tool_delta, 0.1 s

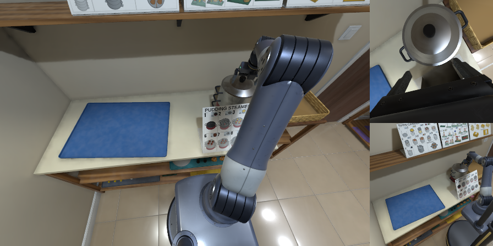R 324 475 617, 5 95 30, 99 0 -15, 110. Base. Head -6 54. Camera 1593, 0 81 58, 100 0 0

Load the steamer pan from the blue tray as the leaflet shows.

R464495488500499500500 E500500
